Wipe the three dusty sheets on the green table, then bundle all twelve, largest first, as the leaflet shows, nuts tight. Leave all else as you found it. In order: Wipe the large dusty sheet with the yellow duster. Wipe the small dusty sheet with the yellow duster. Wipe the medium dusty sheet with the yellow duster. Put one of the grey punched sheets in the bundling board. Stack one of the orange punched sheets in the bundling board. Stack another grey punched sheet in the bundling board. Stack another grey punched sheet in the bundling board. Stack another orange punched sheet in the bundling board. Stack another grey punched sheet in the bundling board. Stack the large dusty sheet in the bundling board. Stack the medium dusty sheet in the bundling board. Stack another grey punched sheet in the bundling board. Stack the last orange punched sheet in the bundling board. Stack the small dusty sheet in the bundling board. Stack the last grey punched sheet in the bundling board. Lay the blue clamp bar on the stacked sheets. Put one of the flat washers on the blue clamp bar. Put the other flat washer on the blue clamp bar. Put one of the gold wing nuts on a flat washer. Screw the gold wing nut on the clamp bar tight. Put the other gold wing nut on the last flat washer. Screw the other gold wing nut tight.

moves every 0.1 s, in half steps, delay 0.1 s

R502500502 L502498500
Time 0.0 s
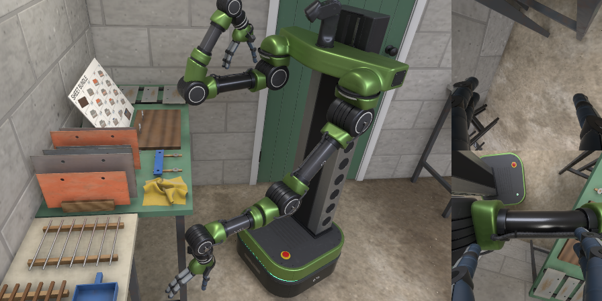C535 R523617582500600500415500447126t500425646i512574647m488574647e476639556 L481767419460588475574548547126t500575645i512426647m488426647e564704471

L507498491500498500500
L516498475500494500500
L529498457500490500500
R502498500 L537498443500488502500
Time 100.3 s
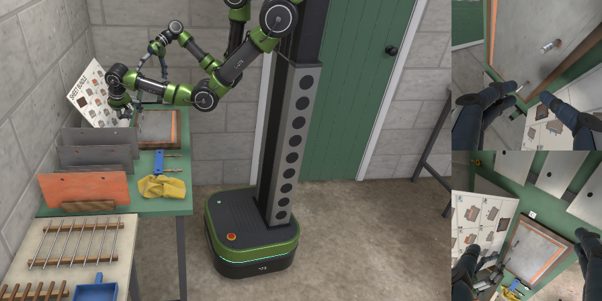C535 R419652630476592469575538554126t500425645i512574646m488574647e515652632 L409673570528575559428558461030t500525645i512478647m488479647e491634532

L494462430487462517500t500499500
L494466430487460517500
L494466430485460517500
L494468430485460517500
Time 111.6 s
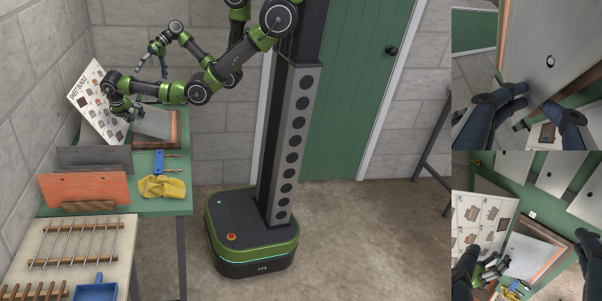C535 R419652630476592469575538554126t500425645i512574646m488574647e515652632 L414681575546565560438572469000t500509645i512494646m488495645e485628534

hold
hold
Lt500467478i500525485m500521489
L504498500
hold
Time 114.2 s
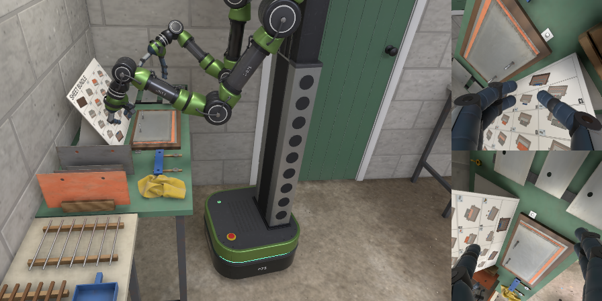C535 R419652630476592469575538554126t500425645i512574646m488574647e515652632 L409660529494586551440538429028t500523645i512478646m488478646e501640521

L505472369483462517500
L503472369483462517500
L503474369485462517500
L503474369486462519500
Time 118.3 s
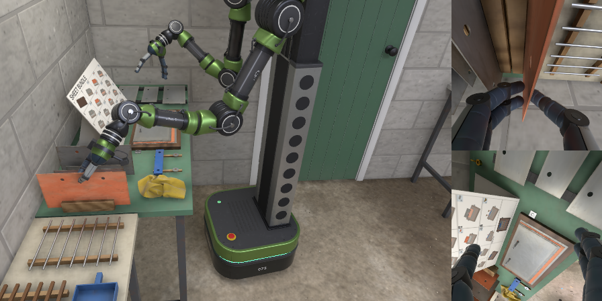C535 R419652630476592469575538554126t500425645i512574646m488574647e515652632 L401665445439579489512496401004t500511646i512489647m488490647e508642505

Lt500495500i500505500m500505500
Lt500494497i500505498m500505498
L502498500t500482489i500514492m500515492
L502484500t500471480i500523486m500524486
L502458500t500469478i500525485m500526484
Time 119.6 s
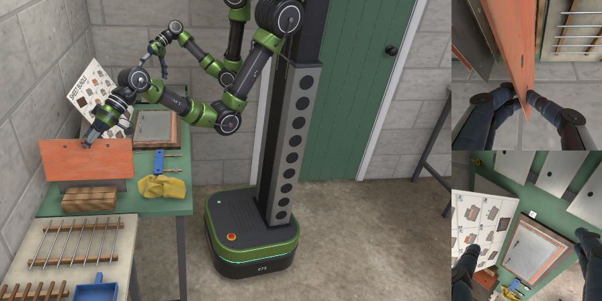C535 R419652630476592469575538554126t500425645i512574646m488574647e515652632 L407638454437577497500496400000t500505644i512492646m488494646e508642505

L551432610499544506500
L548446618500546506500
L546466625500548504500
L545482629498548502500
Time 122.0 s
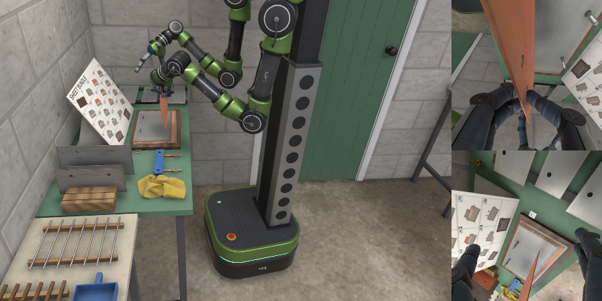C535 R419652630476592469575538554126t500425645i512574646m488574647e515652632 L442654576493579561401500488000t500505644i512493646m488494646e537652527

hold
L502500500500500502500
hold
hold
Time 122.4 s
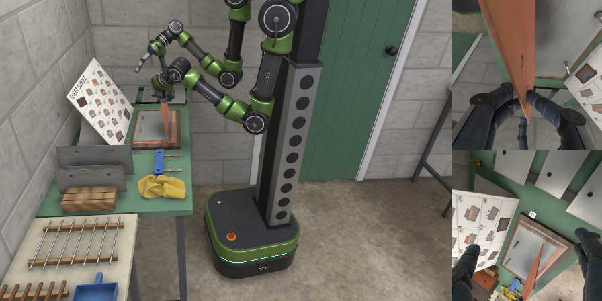C535 R419652630476592469575538554126t500425645i512574646m488574647e515652632 L442659577493579561401500488000t500505644i512493646m488494646e539652526

L500500498500510496500
L498508496501518492500
L492514495501526484500
L484518495502526480500
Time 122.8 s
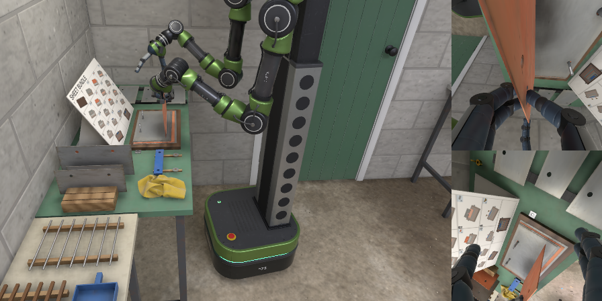C535 R419652630476592469575538554126t500425645i512574646m488574647e515652632 L442660577499579561400503495000t500505644i512493646m488494646e537652527

L469512495504518472500
L455508494503506464500
L445512492503494458500t500473482i500527483
L441520493500488456500
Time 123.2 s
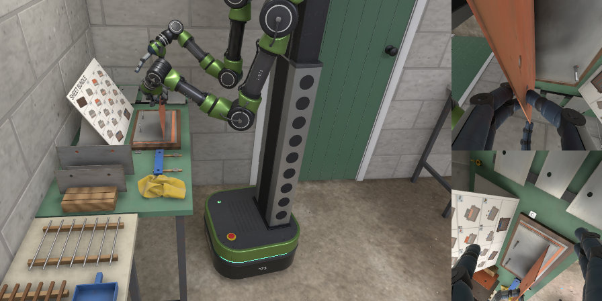C535 R419652630476592469575538554126t500425645i512574646m488574647e515652632 L437662576519576562402521504000t500505644i512492646m488494646e525650528

L439526493499484458500
L441534493497482458500
L443542495493478460500
L448548496489478463500
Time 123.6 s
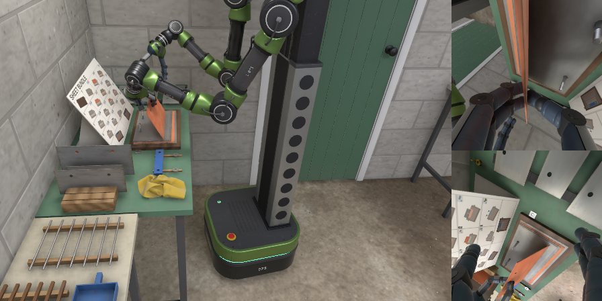C535 R419652630476592469575538554126t500425645i512574646m488574647e515652632 L426666575532569565411545495000t500506644i512493646m488495646e508644529

L452552496483476465500
L455554496481478467500
L466550497482480473500
L474542498482484479500t500470481i500525485m500524485
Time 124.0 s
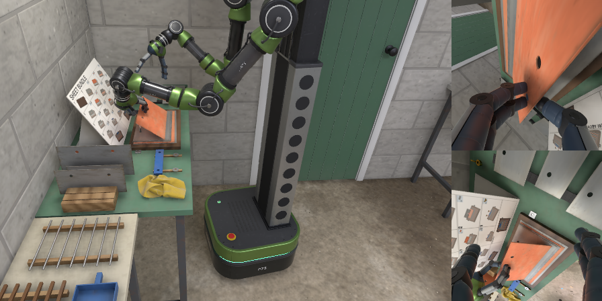C535 R419652630476592469575538554126t500425645i512574646m488574647e515652632 L417675574539567563424562480000t500508645i512494645m488496645e496637531

L486526499
hold
hold
hold
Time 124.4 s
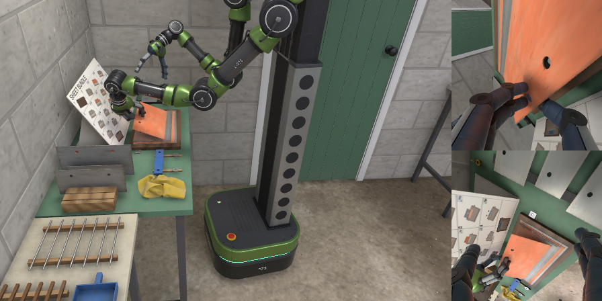C535 R419652630476592469575538554126t500425645i512574646m488574647e515652632 L414679574541568561431567472000t500509646i512494645m488496645e489632533

L500504498498498500500t500468479i500524486m500523486
L500508498500498496500
L500510498500498494500
L500510498501498494500
L502510498499498492500
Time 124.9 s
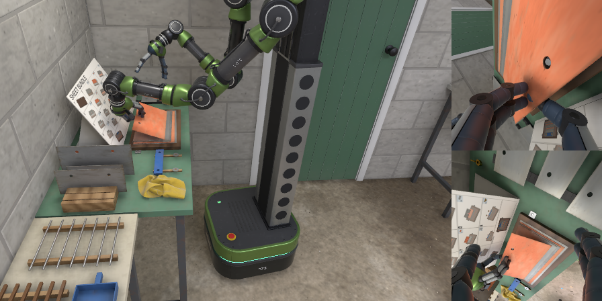C535 R419652630476592469575538554126t500425645i512574646m488574647e515652632 L414680574543566561433569472000t500509646i512494645m488496646e488631533

L502510498499500492500
L502506500500500496500
hold
hold
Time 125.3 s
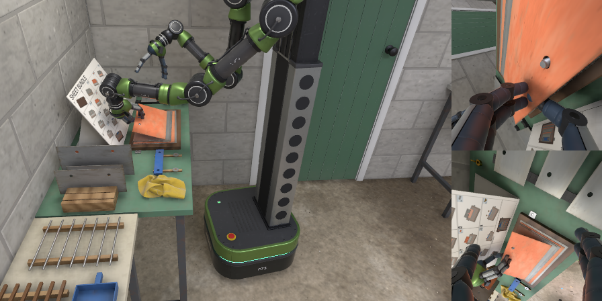C535 R419652630476592469575538554126t500425645i512574646m488574647e515652632 L414682574547563562438573472000t500509646i512494645m488496645e484628533

L504500500
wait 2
L506508501t500482491i500513494m500512494
L510514501t500499500i500501500m500501500
L508516501499500508500t500501500i500499500m500498500
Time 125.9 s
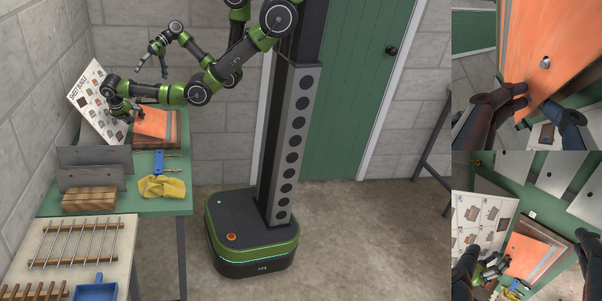C535 R419652630476592469575538554126t500425645i512574646m488574647e515652632 L414682574547563562438573472000t500510646i512494645m488496645e485628533

L504512498499500512500t500502499i500497500m500497500
L494506495498500520500t500502499i500496500m500495500
L485498491496500528500t500505499i500491501m500490501
L481482492496500528500t500510499i500486501m500486501
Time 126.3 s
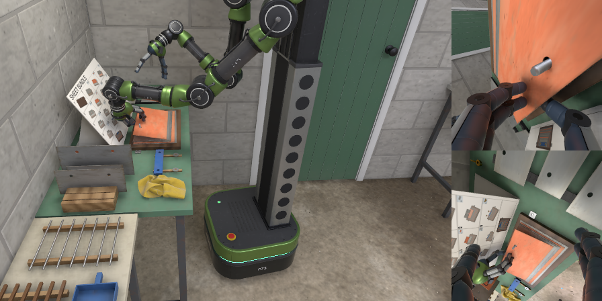C535 R419652630476592469575538554126t500425645i512574646m488574647e515652632 L414685574543566562434570472006t500515647i512491645m488493645e487630533

L483460491496498524500t500509498i500490501m500488501
L489426485497494518500t500506498
L496404470495488512500t500501498i500498500m500496500
L500414446491478511500t500498500
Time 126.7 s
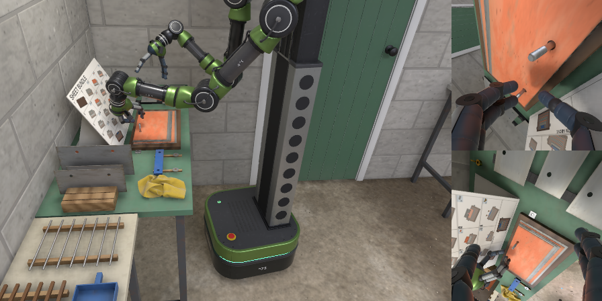C535 R419652630476592469575538554126t500425645i512574646m488574647e515652632 L411680572532573560425558470029t500525645i512479646m488480647e492634532

L500438424489468513500
L499460410487462515500t500498501m500499500
L498468406485458515500
L498470404485458515500
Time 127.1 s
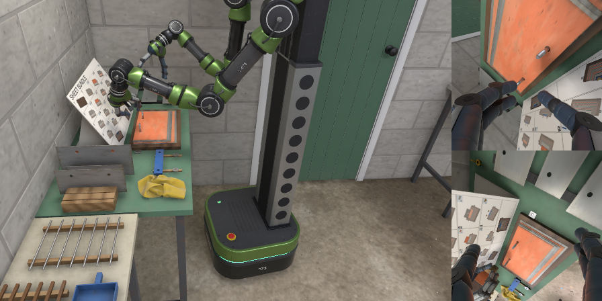C535 R419652630476592469575538554126t500425645i512574646m488574647e515652632 L410668563519578560426551457028t500524645i512478646m488479646e497638529

L498472406485458517500
L498474406485458517500
L496474406483458517500
L496472406483458515500
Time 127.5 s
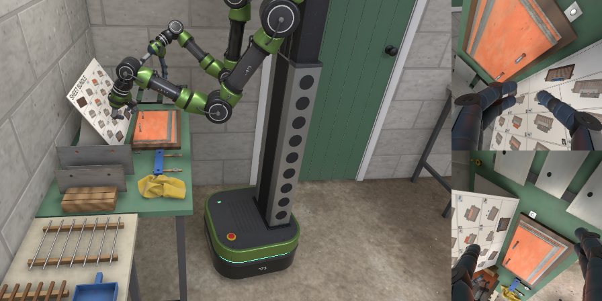C535 R419652630476592469575538554126t500425645i512574646m488574647e515652632 L408663545493584554437538433028t500523645i512478646m488478646e503642525

L496472408483458515500
L496472408483458515500
L496474408485460517500
L496474406485458517500
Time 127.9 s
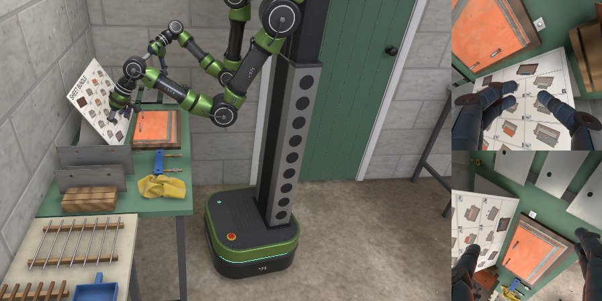C535 R419652630476592469575538554126t500425645i512574646m488574647e515652632 L406659528473587541453526415028t500523645i512478646m488478646e507644523

L496474408483458517500
L496474408483458517500
L496474408483458517500
L494474408483458517500
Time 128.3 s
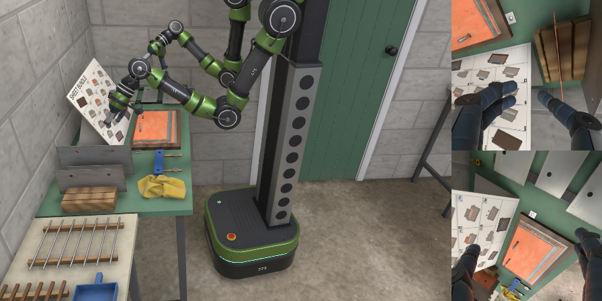C535 R419652630476592469575538554126t500425645i512574646m488574647e515652632 L405654512455586524474513404028t500523645i512478646m488478646e510645521

L494474408483458517500
L495476410483458517500
L495482414485460515500
L497512436489470511500
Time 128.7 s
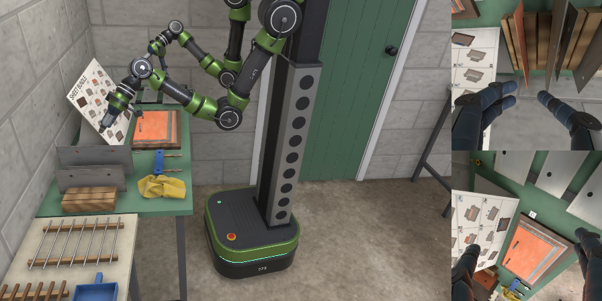C535 R419652630476592469575538554126t500425645i512574646m488574647e515652632 L403650498444583507494504400028t500523645i512478646m488478646e511645520

L499538462493482507500
L501542484
hold
hold
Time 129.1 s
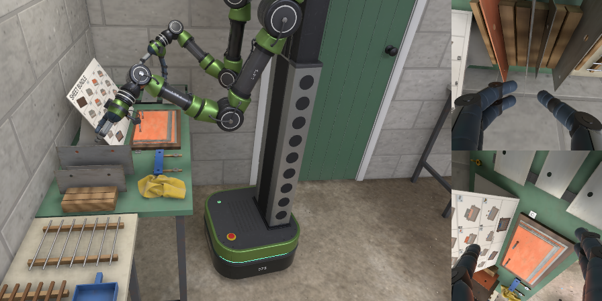C535 R419652630476592469575538554126t500425645i512574646m488574647e515652632 L402654487439579492511498401028t500523645i512478646m488478646e512646520

hold
hold
L496516500t500496500i500503500m500504500
L488532499t500495500i500504500m500505500
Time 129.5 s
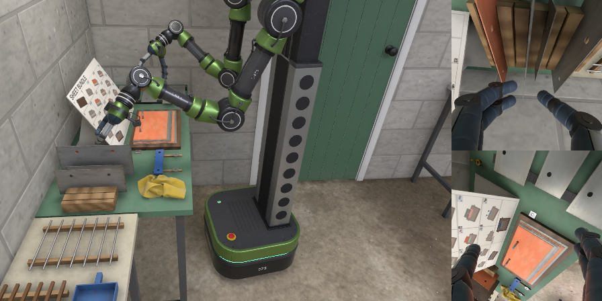C535 R419652630476592469575538554126t500425645i512574646m488574647e515652632 L402655487439579491511498401028t500523645i512478646m488478646e513646520

L480546500502500502500i500504500
L478550498t500496500i500504500m500504500
L478550498t500497499i500502499m500502499
L482544497t500489496i500508497m500508497
